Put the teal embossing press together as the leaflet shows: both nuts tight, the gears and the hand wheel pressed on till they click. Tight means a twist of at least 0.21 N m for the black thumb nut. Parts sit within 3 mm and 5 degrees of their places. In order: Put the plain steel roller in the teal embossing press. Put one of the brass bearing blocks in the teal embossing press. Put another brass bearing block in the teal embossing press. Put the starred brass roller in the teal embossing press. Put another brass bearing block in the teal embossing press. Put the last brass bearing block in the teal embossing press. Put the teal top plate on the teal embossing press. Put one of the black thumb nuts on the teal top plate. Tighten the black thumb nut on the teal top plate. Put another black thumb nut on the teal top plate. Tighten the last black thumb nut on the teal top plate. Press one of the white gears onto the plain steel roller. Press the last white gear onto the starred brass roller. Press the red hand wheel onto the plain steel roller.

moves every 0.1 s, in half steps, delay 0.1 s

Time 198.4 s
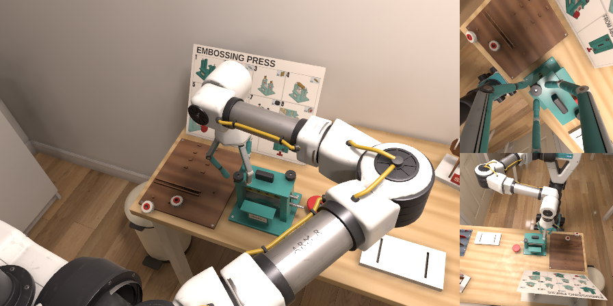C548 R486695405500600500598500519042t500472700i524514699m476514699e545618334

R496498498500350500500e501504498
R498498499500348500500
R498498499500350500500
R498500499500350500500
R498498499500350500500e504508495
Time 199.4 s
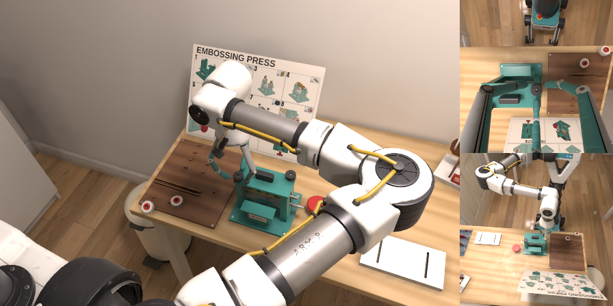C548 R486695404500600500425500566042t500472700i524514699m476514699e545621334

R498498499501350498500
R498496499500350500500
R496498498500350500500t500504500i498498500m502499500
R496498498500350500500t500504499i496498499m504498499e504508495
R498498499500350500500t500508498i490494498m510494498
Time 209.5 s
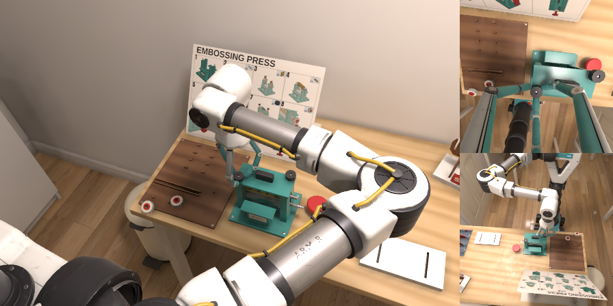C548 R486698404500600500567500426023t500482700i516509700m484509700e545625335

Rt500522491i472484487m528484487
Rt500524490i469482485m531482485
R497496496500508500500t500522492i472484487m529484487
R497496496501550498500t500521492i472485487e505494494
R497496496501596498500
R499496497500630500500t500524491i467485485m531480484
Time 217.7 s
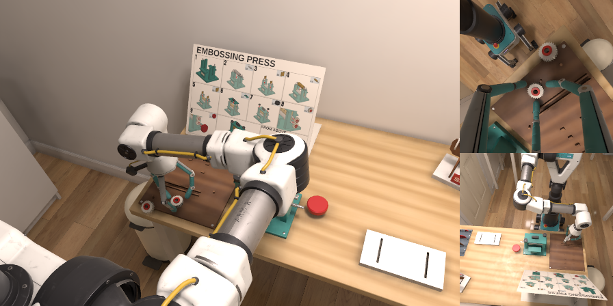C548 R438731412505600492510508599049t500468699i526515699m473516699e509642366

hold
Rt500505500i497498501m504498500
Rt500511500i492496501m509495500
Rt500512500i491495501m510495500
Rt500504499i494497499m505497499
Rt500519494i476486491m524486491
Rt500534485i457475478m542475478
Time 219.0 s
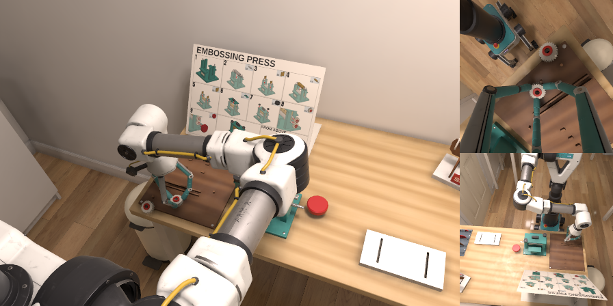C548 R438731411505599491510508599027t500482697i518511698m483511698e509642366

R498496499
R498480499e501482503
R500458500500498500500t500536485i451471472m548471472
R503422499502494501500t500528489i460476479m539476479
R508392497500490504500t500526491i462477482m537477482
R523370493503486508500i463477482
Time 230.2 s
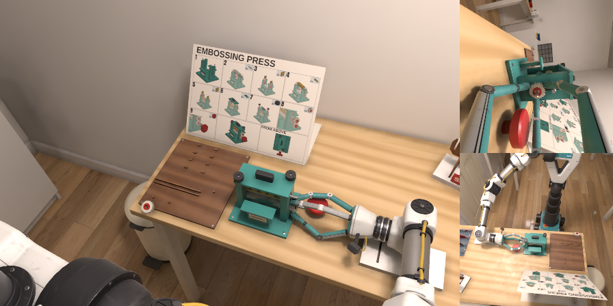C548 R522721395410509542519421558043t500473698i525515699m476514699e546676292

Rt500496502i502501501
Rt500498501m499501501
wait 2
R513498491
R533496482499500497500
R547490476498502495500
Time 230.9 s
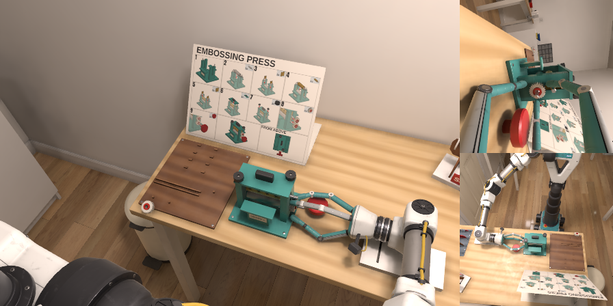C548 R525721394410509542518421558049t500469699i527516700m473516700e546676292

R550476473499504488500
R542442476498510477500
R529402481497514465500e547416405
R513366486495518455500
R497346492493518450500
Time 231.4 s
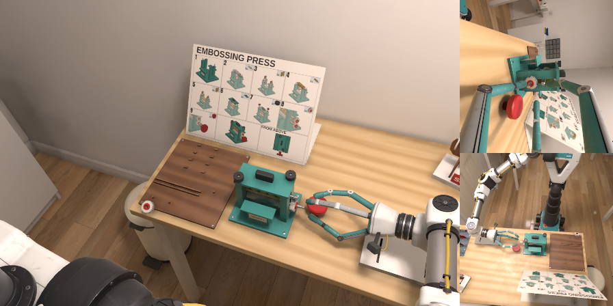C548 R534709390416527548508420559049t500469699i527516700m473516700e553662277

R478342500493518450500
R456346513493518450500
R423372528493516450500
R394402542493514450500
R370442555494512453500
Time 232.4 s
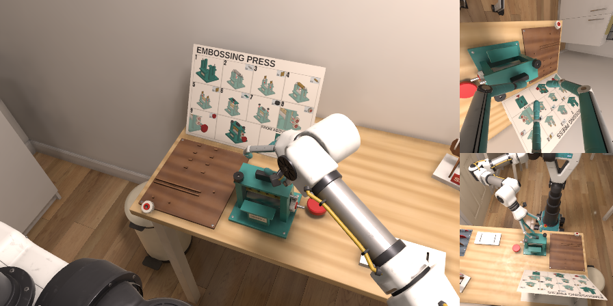C548 R496682406466578553467438571049t500469699i527516700m473516700e557648288

R342516529494508462500
R340516519494506462500
R340516506493504463500
R340516497492504465500
R341518489493502468500e388494670
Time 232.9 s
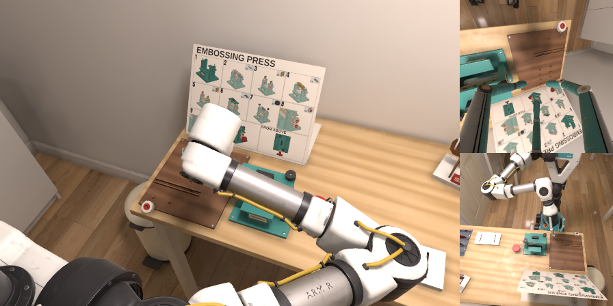C548 R464687411491587549455453576049t500469699i527516700m473516700e542655330

R342520483492500470500e380466660
R345526477493498472500e381422647
R348538475492498474500e377392634
R359558475491498476500e373390614
R372578475492496479500e369432590
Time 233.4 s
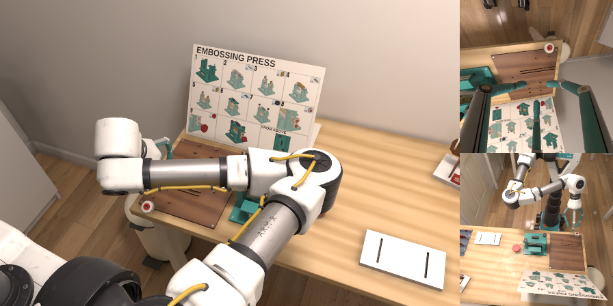C548 R432694407509589544446468577049t500469699i527516700m473516700e515639363

R397598480492494483500e385488561
R421610485493492486500e405532537
R449606491495492491500e439546517
R470596493496494494500e462546506
R485576495499496497500e483536499
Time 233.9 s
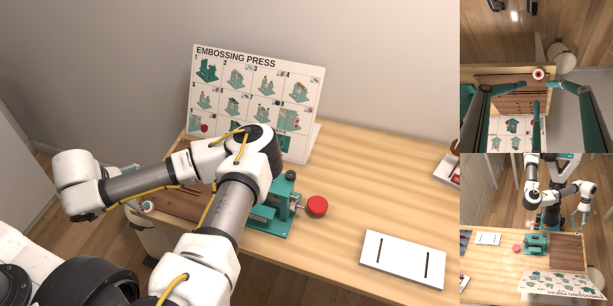C548 R416716404517590540439477576049t500469699i527516700m473516700e495642372

R493556497
R496532498500498500500
hold
hold
hold
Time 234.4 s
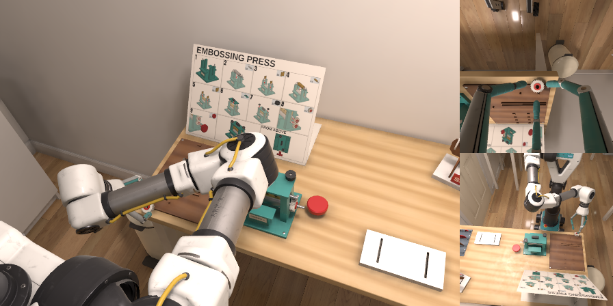C548 R416724404517590540438478576049t500469699i527516700m473516700e494646372

hold
R497508505496500498500
R498516513493502497500
R500526518491502496500
R502530519493502497500
R504530515
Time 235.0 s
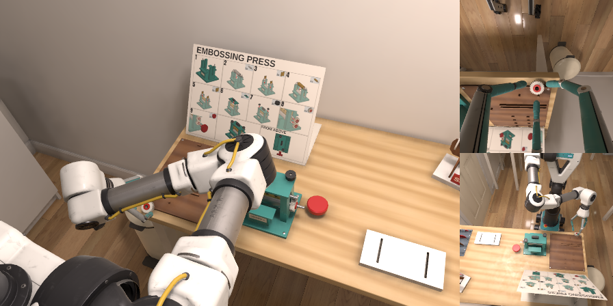C548 R416728406519591536439482577049t500469699i527516700m473516700e492647372

R502526510
R501516507
hold
Ri501500500
hold
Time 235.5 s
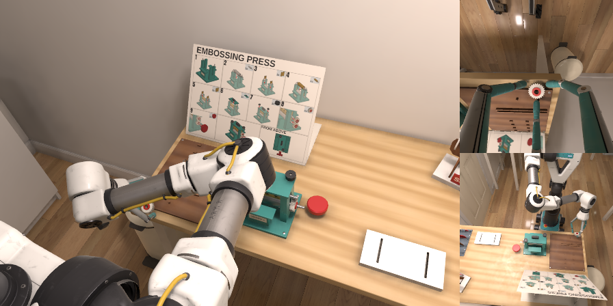C548 R417731408519592536439483577049t500469699i526516699m473516700e492648371

R498500499
hold
Rt500505500i496497500m505496500
Rt500511500i491494500m510494500
Rt500511500i490494500m509494500
Rt500511497i487492496m514492495
Rt500523491i470483487m531482486
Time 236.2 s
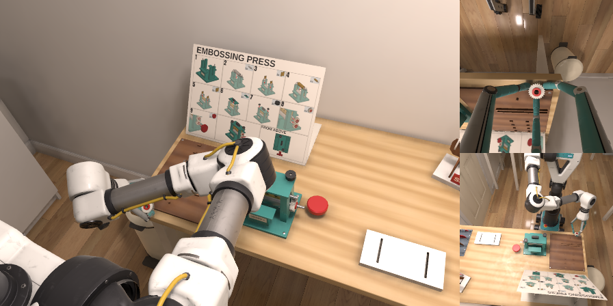C548 R417731407519591535439483577030t500479699i519511699m481511700e492649371

Rt500531487i461477480m540477479
Rt500532487i459477479m541476479
Rt500533486i456475476m543474476
Rt500533486i455474475m544473475
Rt500533486i454473474m545472474
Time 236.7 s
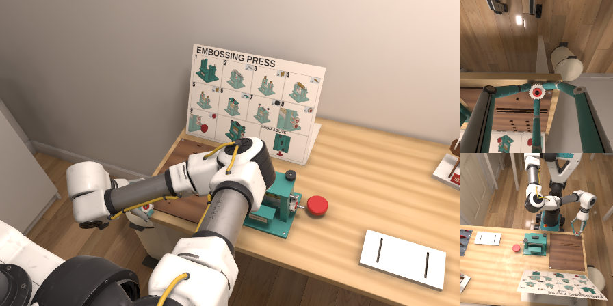C548 R417731407519591536439483577027t500482697i518511699m483511699e492649371

Rt500534485i453472473m546472473
Rm547472472
R498496499
R498480499t500535485i451472471m548471471
R498456499i451471471m548470471
R501420498500506504500
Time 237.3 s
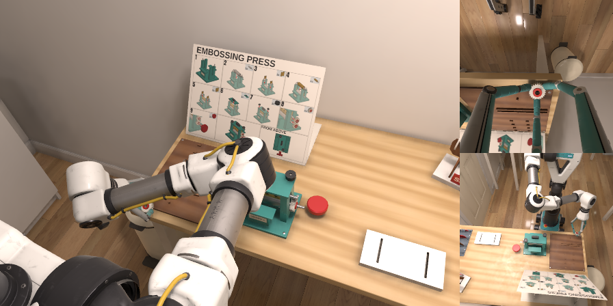C548 R417730407519591535439483577027t500482697i518511699m483511699e493647372

R507390499503512508500e528452502
R522370500507516514500e547446494
R536362499508516517500e569440484
R563366499508516521500
R585378498509514524500
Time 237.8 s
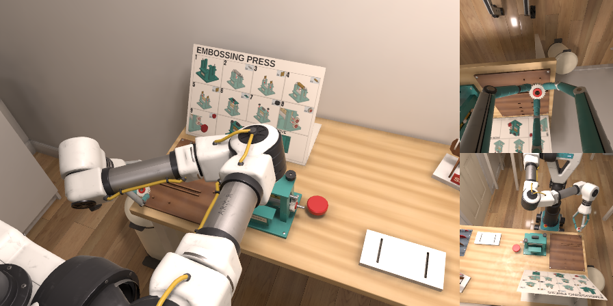C548 R421705408514592537448475582027t500482697i518511699m483511699e504636369

R610402497509514527500
R630426497510512529500
R643452497511510532500
R650470496510510536500t500534486i451472471
R654482493511508538500
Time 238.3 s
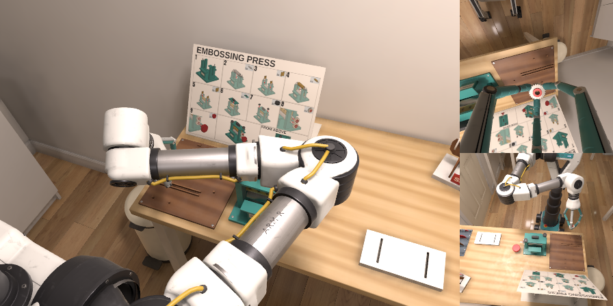C548 R446688407497590544463459583027t500482697i518511699m483511699e537636344

R655486491510508540500e630526278
R654490487509506542500e603516268
R654490482510504545500e577500264
R653492475509502546500e551488272
R655492472508502548500e529476290
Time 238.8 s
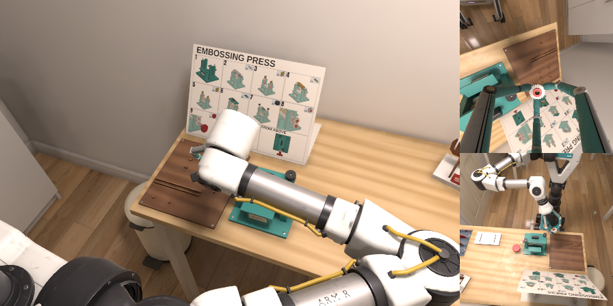C548 R478685405472582550482444581027t500482697i518511699m483511699e558639296

R653492466509500551500
R654492465507498554500
R652496459507496556500
R649500458506494558500
R642516457506492558500
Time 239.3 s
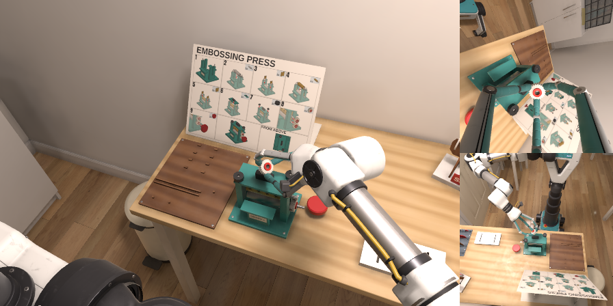C548 R511684397443562553505438578027t500482697i518511699m483511699e558635266

R632534461507490561500
R606566468507488561500
R576594479506486558500
R540616490504484557500
R512622499503482555500e461640623
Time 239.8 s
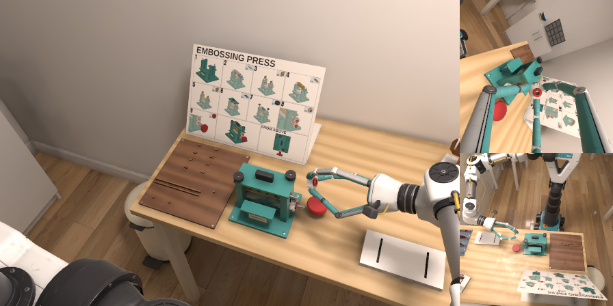C548 R534694390418529549526442577027t500482697i518512699m483511699e557649276

R486610507502484547500t500533486m549472471e447642621
R468590511501486540500e439626606
R459554512501490527500e449590571
R456526513i450472470e465558537
R472506509500498504500e481528513
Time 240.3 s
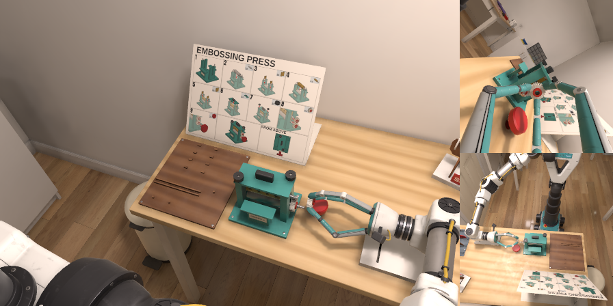C548 R530712391409501540534450579027t500482697i518511699m483511699e547673294

R483498503
Ri450472469m549471470
hold
hold
Rt500535486i450471469m551471469
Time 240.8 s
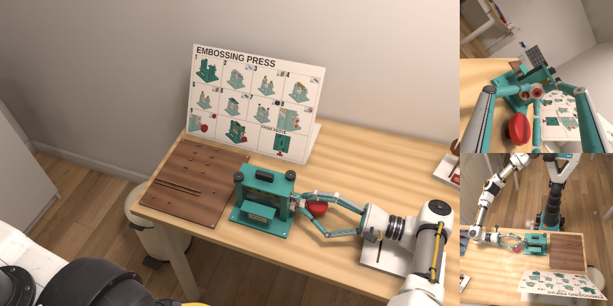C548 R528713392408500540535450580027t500482697i517512698m482510699e546674294

Rt500536485i449470468m553471467
R495496502
R491494505
R486494507
R484494506m552471468e495508502
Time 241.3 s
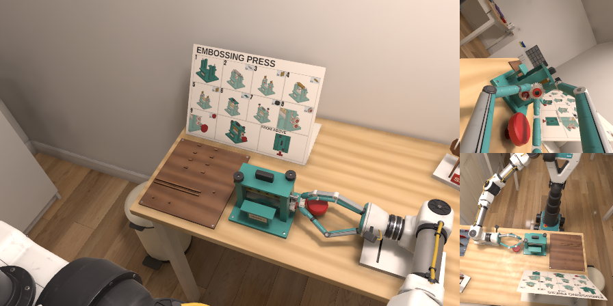C548 R527712393408500540535450580026t500482697i517511698m483511699e546674294

R485496504e492514498
R485496504e490514498
R485498504t500535486i449471468m551471468e491512500
R485496504
R485498504
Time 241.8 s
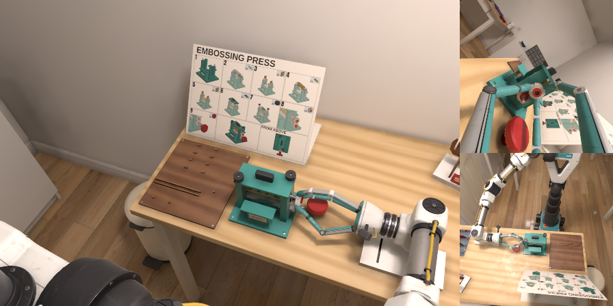C548 R524712394408500540535450579026t500482697i517511698m483511699e545676293

R485498504
R485498504
R485498504
R485498504
R485496504
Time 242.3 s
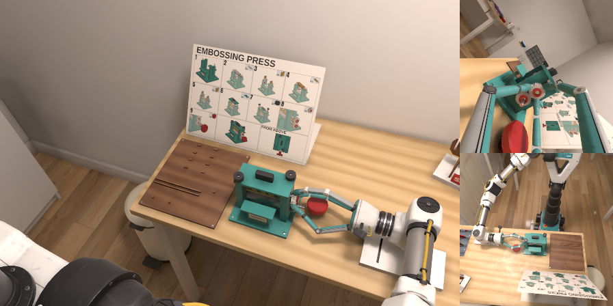C548 R522712395408500540535450579026t500482697i517511698m483511698e545677292

R485496504
hold
hold
hold
R496498498m552471468
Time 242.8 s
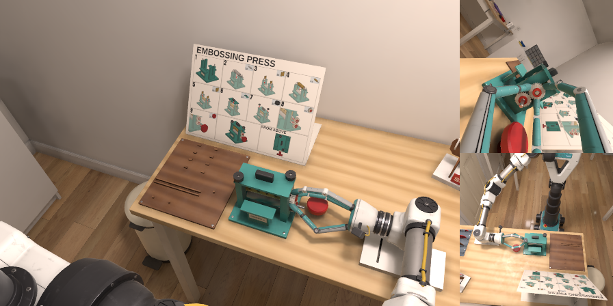C548 R521712395408500540535450579026t500482697i517511698m483511698e545677292

R502498496i448470467
R502498496
R502496496
Ri448471468m551471468
hold
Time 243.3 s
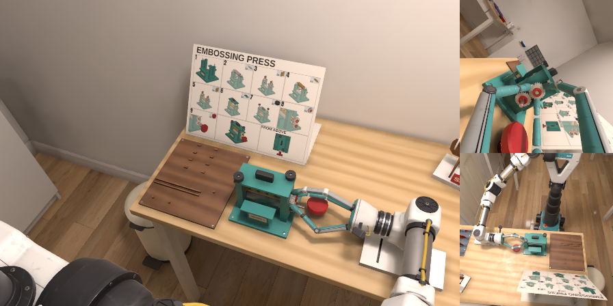C548 R522712395408500540535450579026t500482697i518511698m483511698e545677292

hold
Rt500518494i472484488m528484488
Rt500501500i500500501m500500501
Rt500499500i501500500m499500500
Rt500499500i501501500m499501500
Rt500499499i501500499m499501499
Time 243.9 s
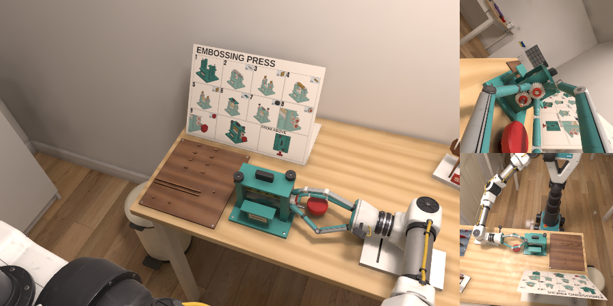C548 R522712395408500540535450579032t500479698i520512699m481512699e545677292

R498498499t500498499i501501499m499501499
Rt500491501i506503500m493504500
Rt500491502m493503501
Ri505502501
hold
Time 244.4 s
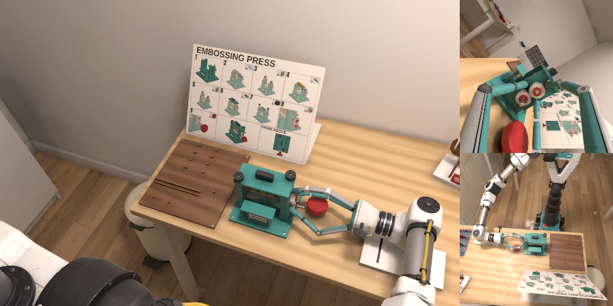C548 R522712395408500540535450579048t500469699i527515699m473516700e545677292

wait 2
R513496491t500499500
R530494483
R546486478
R548476478
R537466491
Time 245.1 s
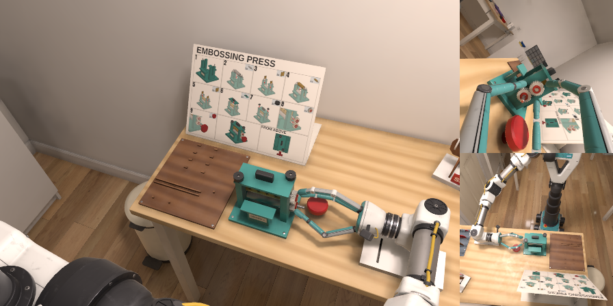C548 R528711392408500540535450579049t500469699i527515699m473516700e546676293

R525460508499500497500t500497500i503502500m497502500
R520468523494500488500t500491500i508505500m492504500
R519480531487500476500t500489500i510506500m490506500e517462524
R514488527478500458500
R505488518470500446500
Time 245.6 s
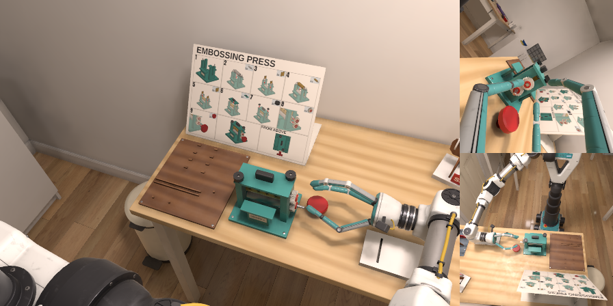C548 R534707395409509540530451582069t500459699i535520699m465520700e549669295

R499488511466500437500
R496488509465502435500
R496490509464502432500
R493490510464504432500
R491492509466506433500
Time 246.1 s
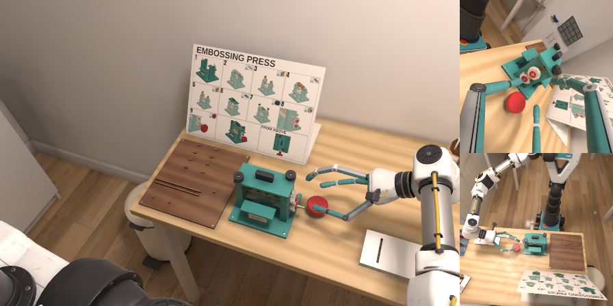C548 R536708397425558531511465593073t500457699i537521699m463522700e555656290

R489496510466506433500e509456527
R489500510466506433500
R489502510466508433500
R487506509466510433500
R487508509467512434500
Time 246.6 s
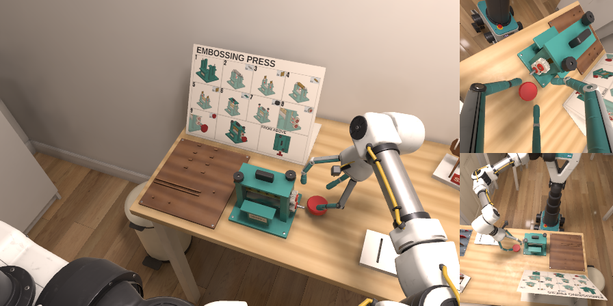C548 R537711398464593512504488599073t500457699i537521699m463522700e556649299

R486514511470516433500
R487520509475518437500
R488528506482516454500
R493530501490510475500
R496522498
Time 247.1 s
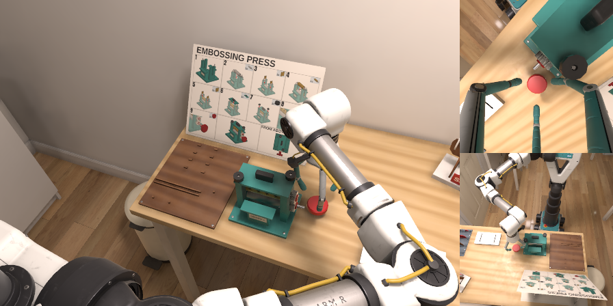C548 R538716399506600494514505599073t500457699i537521699m463522700e552650314

hold
hold
hold
hold
R498510499
R498522499
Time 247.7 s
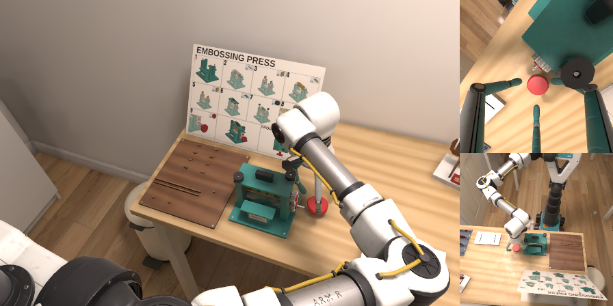C548 R538719399508599493515506599073t500457699i537521699m463522700e551651314

R498532499
R497534501
R497532501
R498528499e499508497
R498516499e501502498
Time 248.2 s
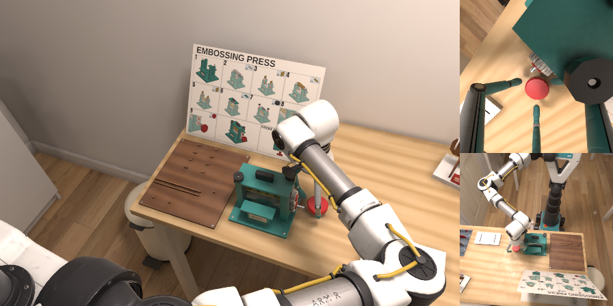C548 R538726399508599493515506599073t500457699i537521699m463522700e550654314

hold
hold
hold
Rt500505500i495497500m505497500
Rt500511500i490495500m510494500
Rt500501500i498499500m502499500
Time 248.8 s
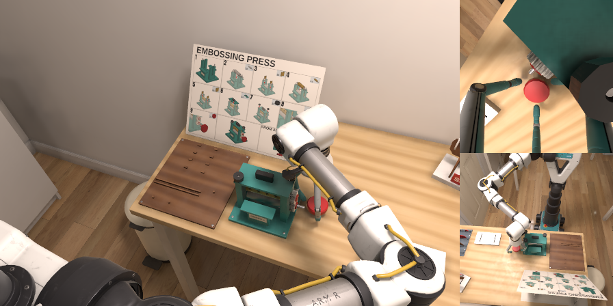C548 R538727399508599493515506599067t500460699i535520699m465520700e551653314

Rt500513498i484491497m516490496
Rt500529492i464479487m536479487
Rt500546484i447469474m553469474
Rt500544484i447469473m553469473
Rt500539487i451471477m548471477
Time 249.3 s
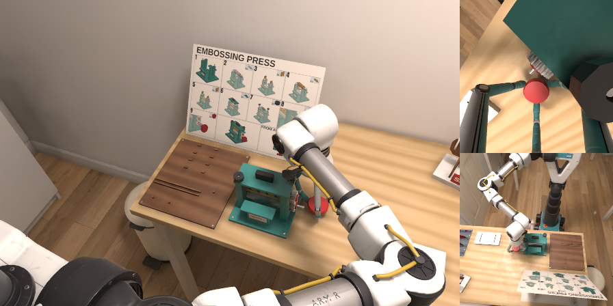C548 R538727399508599493515506599050t500469698i527516699m473517699e551653314

Rt500534489i455474480m544472480
Rt500532490i457475482m542473482
Rt500531491i459476483m540475483
Rt500530492i460477484m539476484
hold
Rt500529492m538476485
R496494498t500528492i461478484m538477485
R496478498
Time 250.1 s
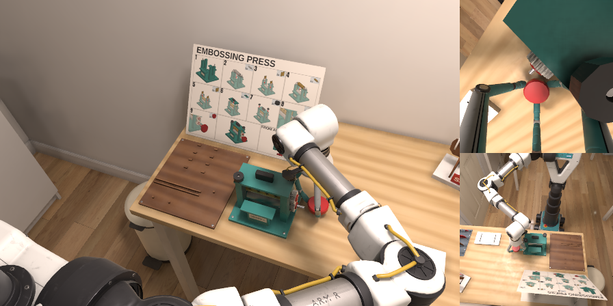C548 R538727399508599493515506599051t500469698i527517699m472517699e551653314

R499458497501498503500
R509438486508492517500
R517432473515486534500t500529492m539476484
R530444456523482551500
R534464447528482562500
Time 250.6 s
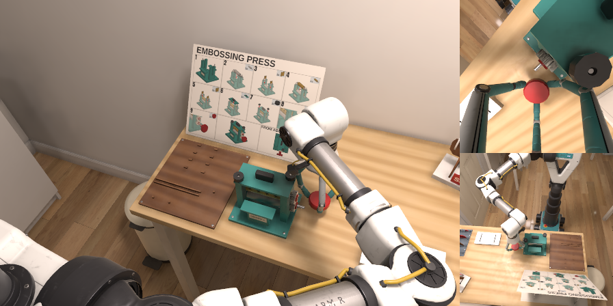C548 R539718397496600499509502600051t500469698i527517699m472517699e555649304

R536484446532486568500
R535496450535490570500
R532508455536492568500
R529516463536492568500
R522528473539494567500e492534480
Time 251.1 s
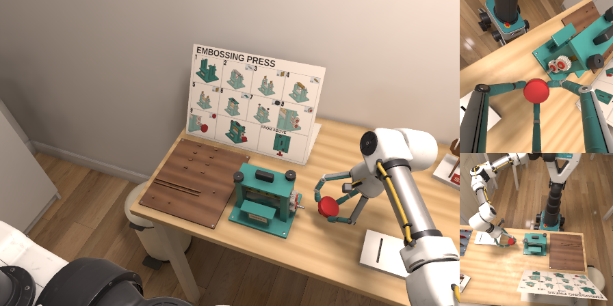C548 R544715387449584519504480598051t500469698i527517699m472517699e557650283

R512536484539496567500
R501538494539498567500
R488534501539498567500
R480530504539498567500
R474524508536500564500t500528492i461479484m539477484
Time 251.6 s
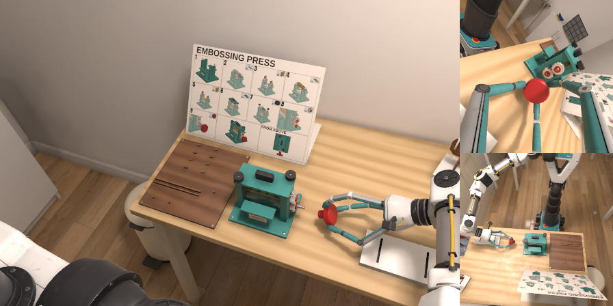C548 R543720386416540536517457589051t500469698i527517699m472517699e552664290

R467514509527500546500
R464504510516500527500
R473498505
R484496501
Rt500529492i460478484m540477484
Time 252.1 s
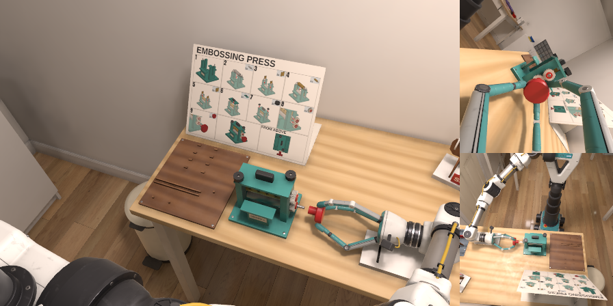C548 R538721388409510540530450581051t500469698i527517699m472517699e546672299

hold
hold
hold
Rt500528493i460479484m539478485
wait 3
R494494499t500527493i462479485m538479486
R489494499
R487494500
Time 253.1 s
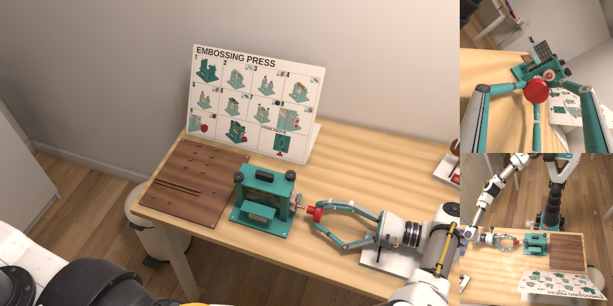C548 R537721388409511540530450582051t500469698i527517699m472517699e547672298

R484494501
R485496504
R485496504
R483496503
R483496503
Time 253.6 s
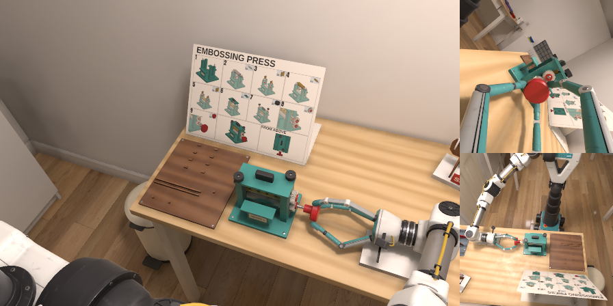C548 R535721389409511540530450582051t500469698i527517699m472517699e547673296

R485496504
R485496504
R485496504
R483496503
R483496503
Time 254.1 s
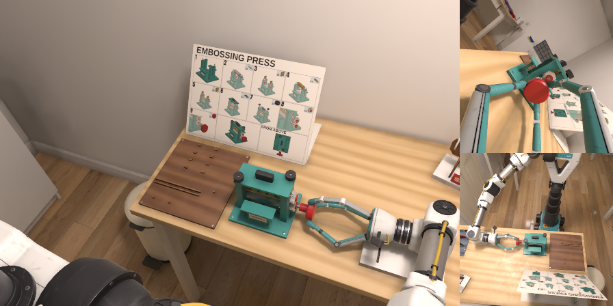C548 R532721390409511540530450582051t500469698i527517699m472517699e546673295

R483496503t500526493i462480485m538480485e501500507
R486496502e501496507
R485496504
R485496504
Rt500527493i461480485m540479485
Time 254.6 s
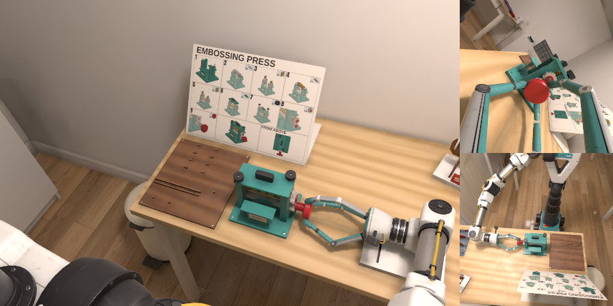C548 R531721391409510540530450582051t500469698i526517698m472517699e547673295

R486496502
hold
hold
R494496499
R500496496
